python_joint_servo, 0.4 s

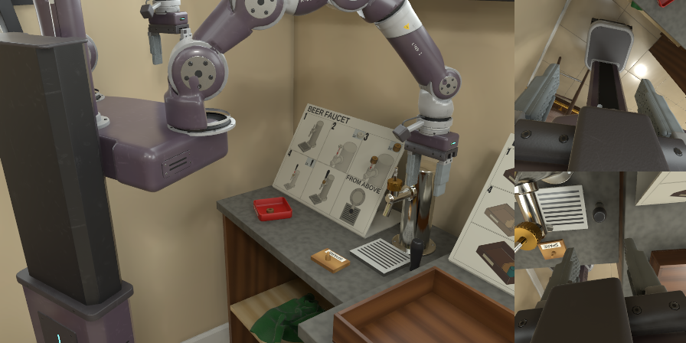R joints 49 44 26 70 0 40 -30, 371 -545 240, -1 1 -100, -32 -95 0, 56. L joints -14 -3 6 126 0 51 14, 321 121 461, 0 0 -100, 0 -100 0, 94. Torso joints 891. Base. Camera -603 -763 674, 76 51 -39, 55 -83 -2
right.servo_j([0.853, 0.773, 0.446, 1.223, 0.001, 0.706, -0.532])
right.gripper.move(0.056)
left.servo_j([-0.252, -0.048, 0.104, 2.201, -0.001, 0.882, 0.252])
left.gripper.move(0.094)
torso.move(0.891)
base.move(0.000, 0.000, 0.000)

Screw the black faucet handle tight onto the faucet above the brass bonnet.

right.servo_j([0.851, 0.859, 0.463, 1.180, -0.002, 0.643, -1.110])
left.servo_j([-0.252, -0.048, 0.104, 2.201, -0.002, 0.882, 0.253])
